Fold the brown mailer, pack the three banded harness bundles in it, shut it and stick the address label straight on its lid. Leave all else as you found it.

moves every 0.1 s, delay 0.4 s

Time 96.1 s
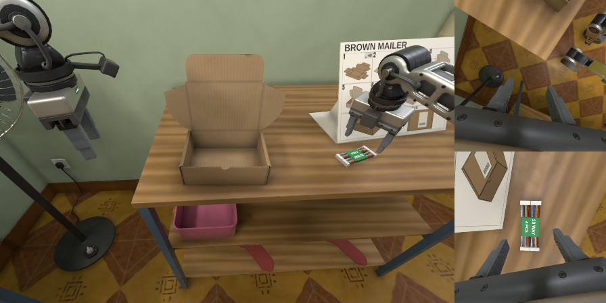C542 R598587357516598512557500418078e612544283 L434565328501600500534499406056e388508272 E500542

R502510502500502500500
R504521504500504500500
R505525504500504500500
R505523503
R503520502500501500500
R501518501
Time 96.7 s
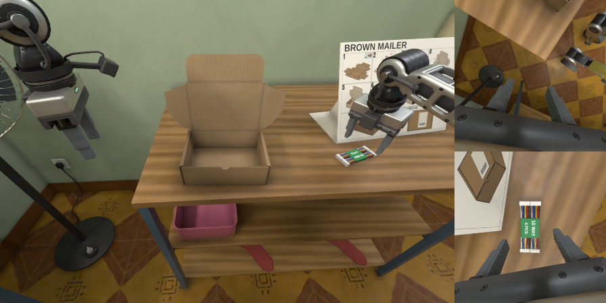C542 R599590358517598511556500417078e612545283 L434565327501600500535499406056e388508272 E500542

R501512501
R501506501
R500502500
hold
R500500500500500500461
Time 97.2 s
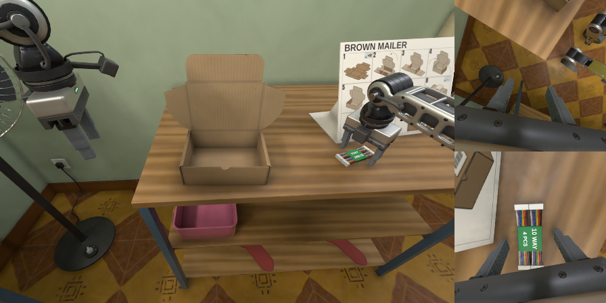C542 R601601359517598510553500415078e610549283 L434565327501600500535499406056e388508272 E500542

hold
hold
hold
R500497500
R499482499
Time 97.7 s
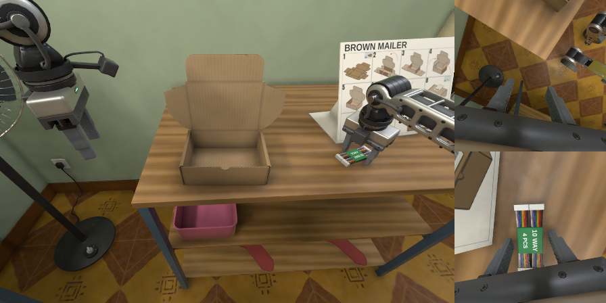C542 R601602359517598511553500415048e610549284 L434565327501600500535499406056e388508272 E500542

R498466498500500500490
R497458498
R497461498
R498476499
hold
hold
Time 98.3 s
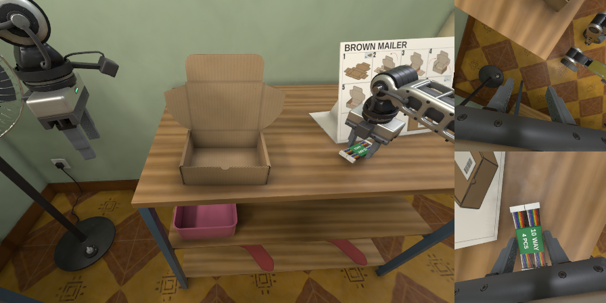C542 R600595359517598511553500415046e611547284 L434565327501600500535499406056e388508272 E500542

hold
hold
hold
R478492491501493500500
R455484482501485500500
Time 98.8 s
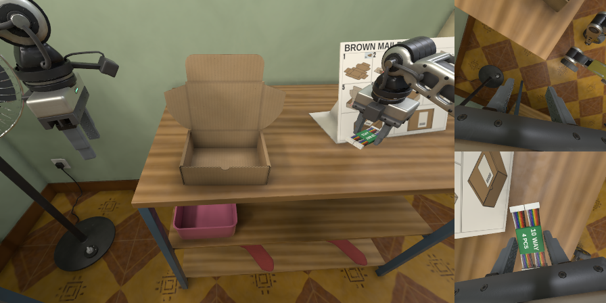C542 R600584358517598511553500415046e611543284 L434565327501600500534499406056e388508272 E500542

R448480479501482500500
R449481479500482500500
R448484481500482501500e493495508
R446485484500481501500e491488511
R446489489501482500500e486487515
R446494495502482499500
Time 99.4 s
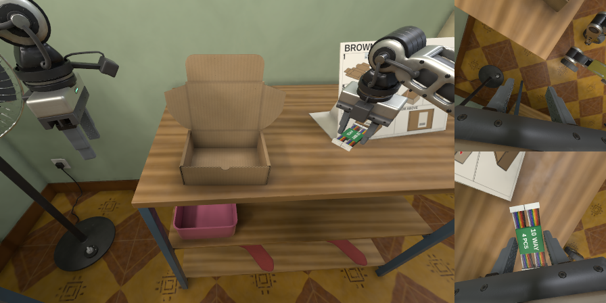C542 R582577351514598516570501428046e612542284 L434565327501600500535499406056e388508272 E500542

R445499501502482499500
R445502506502483499500
R445503508502483499500
R444504508502483500500
R444505508503483499500
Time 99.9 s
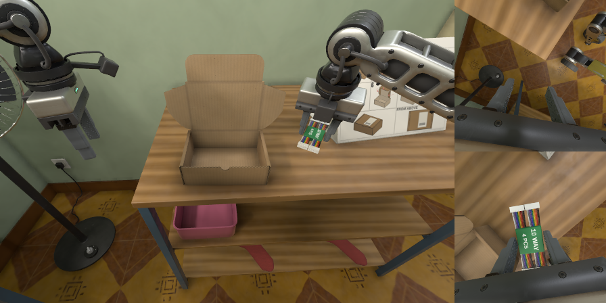C542 R552572345508597522590502457046e605538291 L434565327500600500535499406056e388508272 E500542

R446506508503483499500
R457513507502486500500
R470521505502490500500
R484530502501495500500
R493536501
